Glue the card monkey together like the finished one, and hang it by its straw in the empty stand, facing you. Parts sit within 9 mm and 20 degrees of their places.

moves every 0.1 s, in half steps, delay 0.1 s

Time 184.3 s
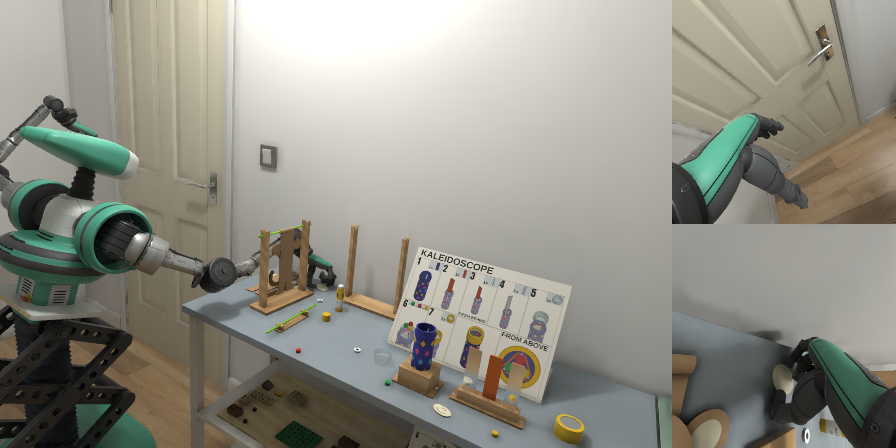C516 R500670627515593465592500538023t516520606i517572607m506544574r490540566l478539559e420637567 L260574695500600499443499418096t515512623i521394624m504394625r487393622l472396602e205585633

Rt500504499i500496499m500500497r500500497l501500497
Ri501496499m500500497r500500497
Rm500500497r500500497l500500498
Rm500500497r500500497l500500498
hold
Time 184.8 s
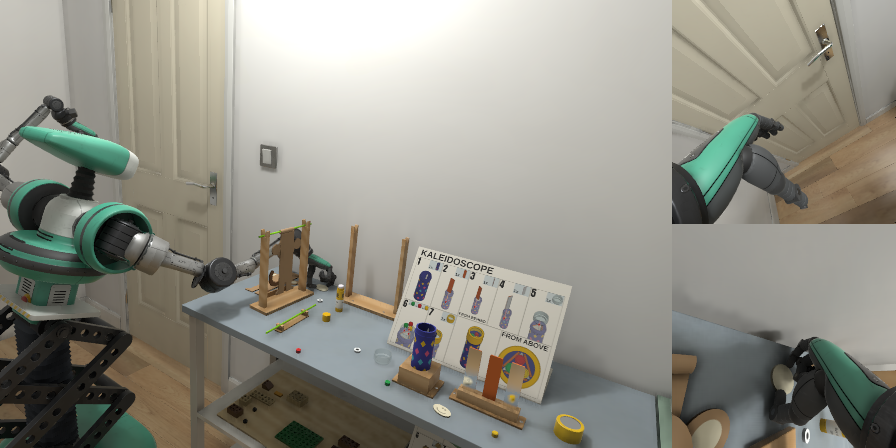C516 R500670627515593465592500538023t516521606i517573608m507544568r490540561l479540555e420637567 L260574695500600499443499418096t515512623i521394624m504394625r487393622l472396602e205585633

Rm500500497r500501498l500501498
R500498498
R500496498
R500492500t500502499i500496499r499501499
R500488500i500497499m500500501r500501500
R500486500t500502500l500500501
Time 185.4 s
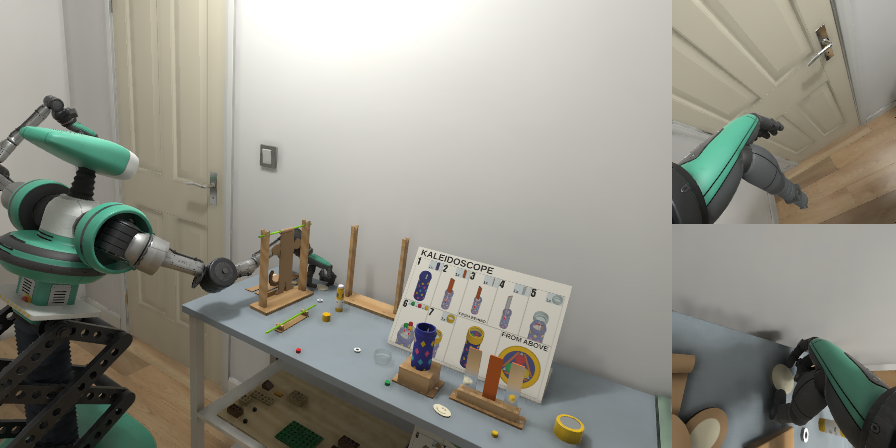C516 R500669627514593465592500538022t516521606i517573608m507544566r490542558l478541553e420637567 L260574695500600499443499418096t515512623i521394624m504394625r487393622l472396602e205585633

R500484500m500500502r500500501
R496480503r500500501
R493466503
R485434507
R478404510
